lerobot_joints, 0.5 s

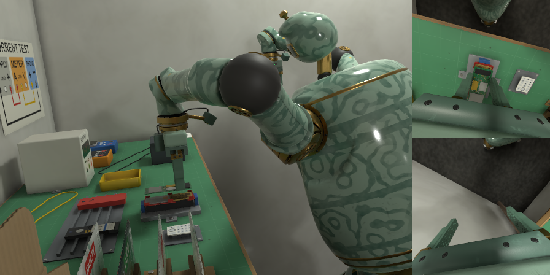R joints 147 51 -105 74 -126 141 149, 579 -384 167, 0 0 -100, 0 100 0, 110. L joints 61 125 -28 135 152 -101 103, 329 416 67, 1 1 -100, -75 66 0, 39. Torso joints 131. Base. Camera -296 995 338, 66 -72 -20, -75 -66 -10
{"right_j1.pos": 147.2, "right_j2.pos": 50.9, "right_j3.pos": -105.5, "right_j4.pos": 74.5, "right_j5.pos": -126.0, "right_j6.pos": 141.0, "right_j7.pos": 148.9, "right_grip.pos": 100, "left_j1.pos": 61.5, "left_j2.pos": 124.8, "left_j3.pos": -27.9, "left_j4.pos": 135.2, "left_j5.pos": 151.7, "left_j6.pos": -101.4, "left_j7.pos": 103.2, "left_grip.pos": 36, "t1.pos": 130.7, "forward.pos": 0.0, "left.pos": 0.0, "turn_left.pos": 0.0}

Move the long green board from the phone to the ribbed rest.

{"right_j1.pos": 147.2, "right_j2.pos": 50.8, "right_j3.pos": -105.4, "right_j4.pos": 74.4, "right_j5.pos": -126.0, "right_j6.pos": 141.0, "right_j7.pos": 148.9, "right_grip.pos": 100, "left_j1.pos": 60.4, "left_j2.pos": 124.5, "left_j3.pos": -27.3, "left_j4.pos": 133.5, "left_j5.pos": 152.1, "left_j6.pos": -102.2, "left_j7.pos": 102.5, "left_grip.pos": 32, "t1.pos": 130.7, "forward.pos": 0.0, "left.pos": 0.2, "turn_left.pos": 0.0}
